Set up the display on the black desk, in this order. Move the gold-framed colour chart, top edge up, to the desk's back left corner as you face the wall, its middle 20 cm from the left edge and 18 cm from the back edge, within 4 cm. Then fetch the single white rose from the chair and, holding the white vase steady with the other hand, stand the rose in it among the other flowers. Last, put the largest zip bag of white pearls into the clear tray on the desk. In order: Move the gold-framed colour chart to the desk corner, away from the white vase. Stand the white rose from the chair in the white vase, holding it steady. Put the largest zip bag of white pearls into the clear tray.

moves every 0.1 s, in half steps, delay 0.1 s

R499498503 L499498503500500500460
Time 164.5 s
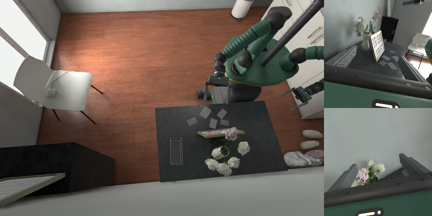C568 R583721348487524404403518517110e649657438 L732773375410514459459507591110e802687419

L488500493502502499460
L471502481507504496460
L449506467511506491460
L432508456513508487466
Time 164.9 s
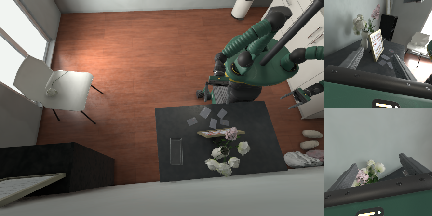C568 R583721348487525404403518517110e649657438 L729773373410516460461505592076e801687417

L424510450514510486500
L420512448517510486500
L419512446517510486500
L419510446516510485500
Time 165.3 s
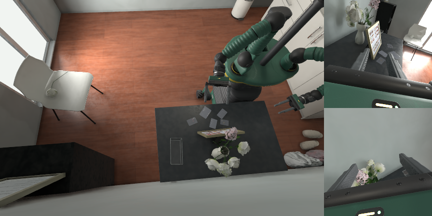C568 R583721348487525404403518517110e649657438 L711777361409530471469497595042e790684407

L419510446516510485500
L420510445518510483500
L420512445518510483500
L420510445516510485500
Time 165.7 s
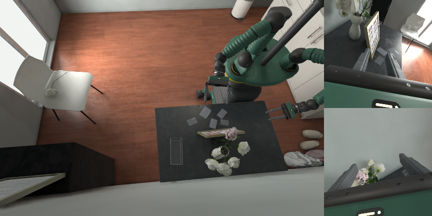C568 R583721348487525404403518517110e650657438 L693779349411543485477487596042e776684398

L421510446516510485500
L421510446516508485500
L423510445516508485500
L423510445517510486500
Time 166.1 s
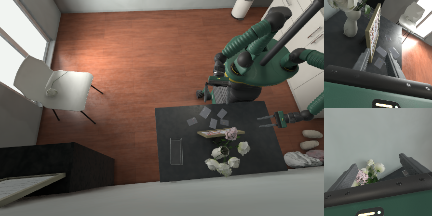C568 R583721348487525404403518518110e650657438 L675782337416554498483477596042e760688388

L424510447516510485500
L427510448514510486500
L440508456511506488500
L457506468509504492500
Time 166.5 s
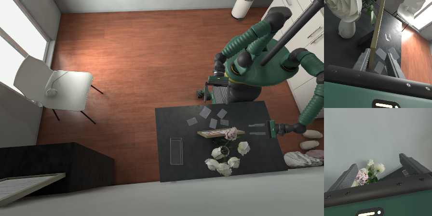C568 R583721348487525404403518518110e650657438 L659785325422561513488466593042e741701380

L476502482504502495500
hold
L501496502500500500500
hold
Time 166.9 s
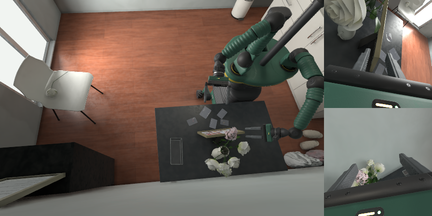C568 R583721348487525404403518517110e650657438 L654786322425564516489463592042e733710377

hold
hold
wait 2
L505494504
hold
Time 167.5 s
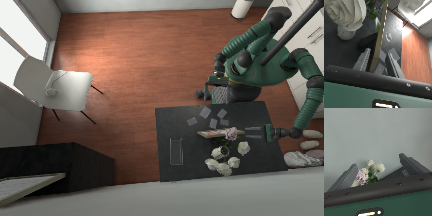C568 R583721348487525404403518517110e650657438 L654786322424564516489463592042e733710377

hold
hold
L489508505
L477518508
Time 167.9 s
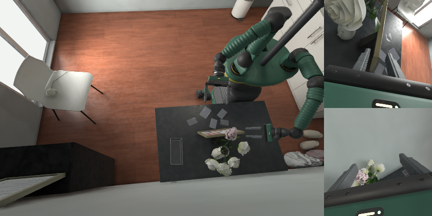C568 R583721348487525404403518517110e650657438 L654786322424564516489463592042e733710377

L467524508
L462528508498498501500
L462530508
L465530509
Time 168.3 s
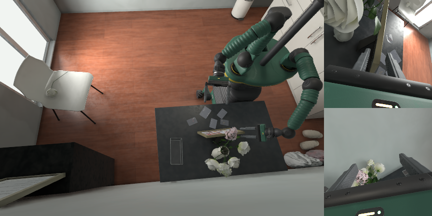C568 R583721348487525404403518517110e650657438 L647791323424563516489464592042e729714377

L469524508
L476518507500498500500
L489510505
L499500503
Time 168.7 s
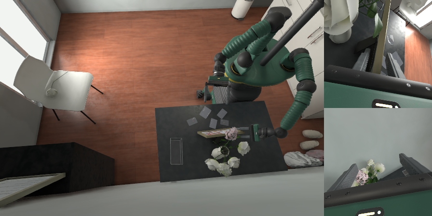C568 R583721348487525404403518517110e650657438 L640798324424563515488463592042e725720377

hold
L501496502498500501460
L501496502500500500460
L502496503500500500460
hold
